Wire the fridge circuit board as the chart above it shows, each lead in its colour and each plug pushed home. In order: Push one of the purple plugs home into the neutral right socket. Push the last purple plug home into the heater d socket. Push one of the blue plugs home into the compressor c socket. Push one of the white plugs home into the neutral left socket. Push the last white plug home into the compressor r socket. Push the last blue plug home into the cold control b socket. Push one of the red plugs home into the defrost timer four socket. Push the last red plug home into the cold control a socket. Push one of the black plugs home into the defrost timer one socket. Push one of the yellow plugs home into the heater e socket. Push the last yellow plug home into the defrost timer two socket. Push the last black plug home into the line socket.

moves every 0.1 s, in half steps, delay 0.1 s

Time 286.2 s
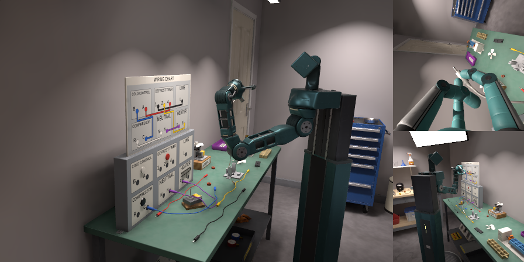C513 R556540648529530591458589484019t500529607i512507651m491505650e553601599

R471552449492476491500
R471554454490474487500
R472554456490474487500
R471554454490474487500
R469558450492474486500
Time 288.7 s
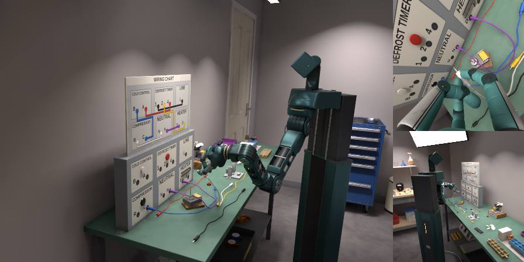C513 R507616568439571536563571467019t500529606i512507651m491505650e588631578

R497502497500496500500
R500500500
hold
hold
hold
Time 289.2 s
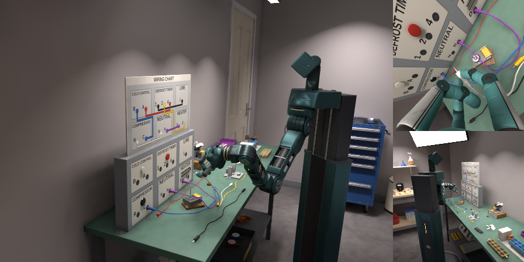C513 R506617567438571534564570469019t500529607i512507651m491505650e588632578

hold
R499498503
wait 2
R500500500
hold
R491508504500498500500
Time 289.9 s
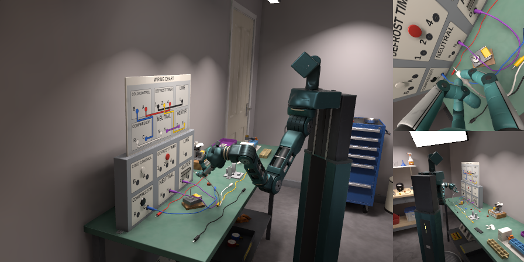C513 R506617568438571534564570469019t500529606i512507651m491505650e588632578

R470524511501494497500
R447542519499492494500
R428556525496488491500
R420566531493486488500
R418570532492488486500
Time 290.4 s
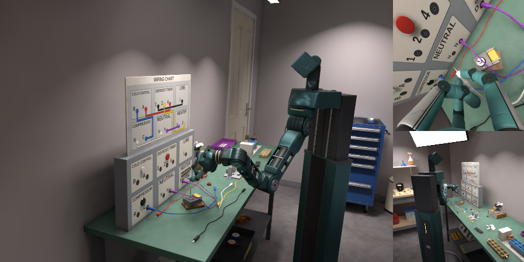C513 R496625571439574530569567473019t500529607i512507651m491505650e584633583

R422572530491490489500
R431572528489492490500
R448566521492494492500
R470552511494496496500
R487534506497498499500
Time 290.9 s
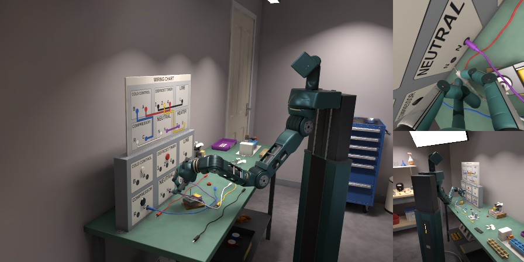C513 R476646579446582519578557474019t500529606i512507651m491505650e576631593

hold
R500502500
hold
hold
hold
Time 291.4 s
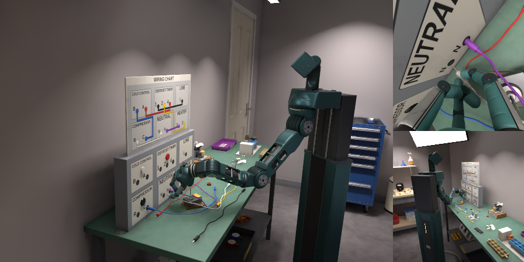C513 R475649579446582518578557474019t500529607i512507651m491505650e576631593

hold
hold
R497502503500496500500
R493504510500494500500
R491506508
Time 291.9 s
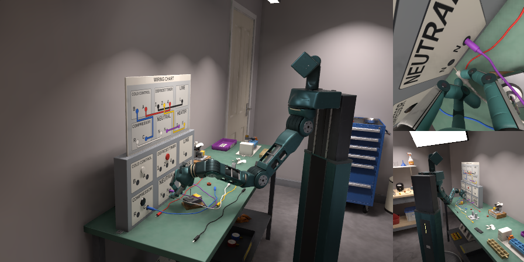C513 R475649580446582517579557475019t500529606i512507651m491505650e576631594

R489506505
R490504502
R492502501
R494502501
R494502501
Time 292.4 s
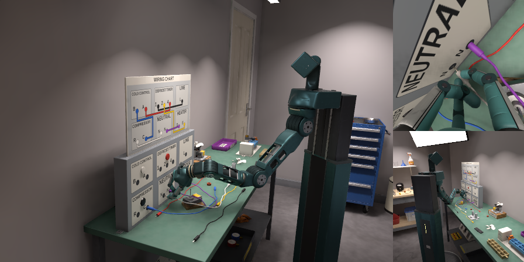C513 R472650581446582517579557476019t500529607i512507651m491505650e575630594

R495500502
R495498502
R495500502
hold
hold
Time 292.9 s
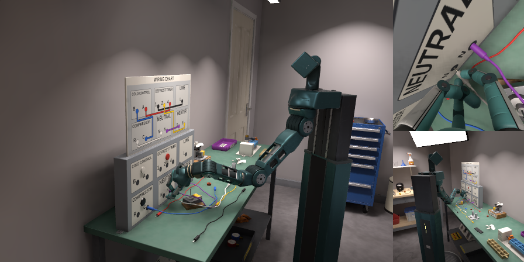C513 R471650581446582516579557476019t500529606i512507651m491505650e574630595

hold
hold
Ri492495499m508495497
Ri480489486m518489486
Rt500500499
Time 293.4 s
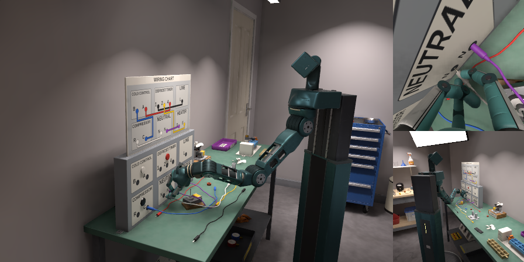C513 R471650581446582516579557476019t500529607i512507652m491505650e574630595

hold
Rm519489485
Rt500500501i482490487
hold
hold
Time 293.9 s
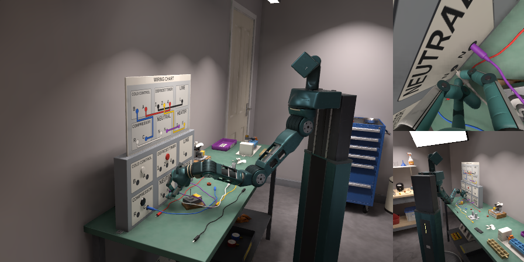C513 R471650581446582516579557476018t500529606i511506651m491505650e574630595

hold
R495498502
R493498503
R492498506
R490498507
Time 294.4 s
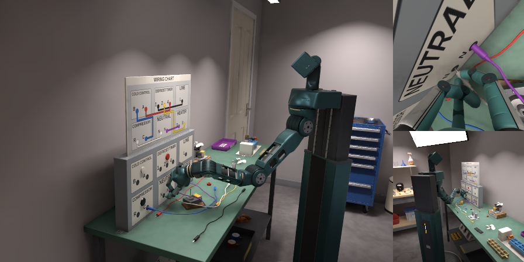C513 R471650581446583516579556476018t500529607i511506650m491505650e573629595

hold
R495500502
hold
hold
hold
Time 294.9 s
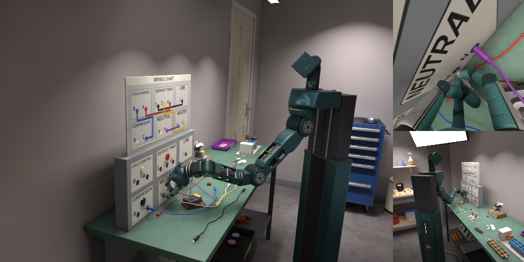C513 R470650582446583516579556476019t500529607i511506650m491505650e573629595

hold
Ri512507499m489506498
Ri511506498
Ri511506498m489506498
Rt500500499i508505501m489506502
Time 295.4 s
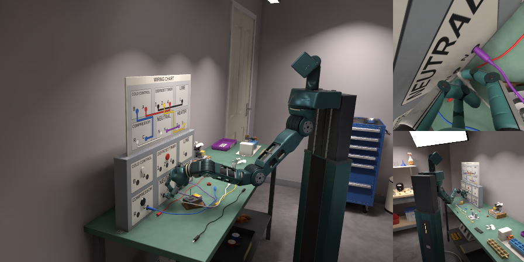C513 R469650582446582516579557476026t500529607i516509649m487508647e573629595

Ri501501503m496502504
Ri498499504m500500505
Rt500500501i496498503m503498503
Rt500500501
hold
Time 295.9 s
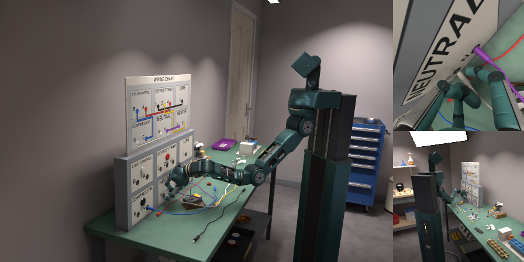C513 R469650582446582517579557476034t500529606i520512652m480512652e573629595

Ri499499500
hold
Rm500500501
R502500499
R513502494
R525504491
R526504491
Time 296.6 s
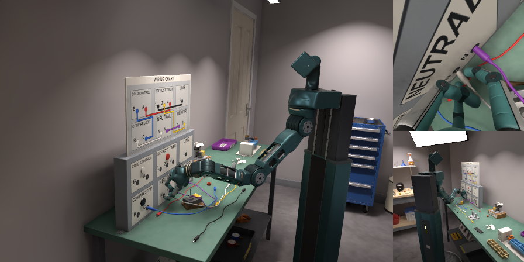C513 R471650581446582516579557476033t500529607i519511652m481511653e575630595

R522504490
hold
R504502498
hold
hold
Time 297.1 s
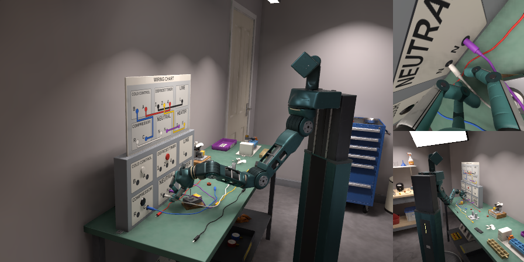C513 R475651580446582517579557476033t500529607i519511652m481511653e577632594

Ri492495501m509495500
Ri479488488m522487487
Ri478487487m522487487
Ri480489486m520489486
Ri480488484m520488484
hold
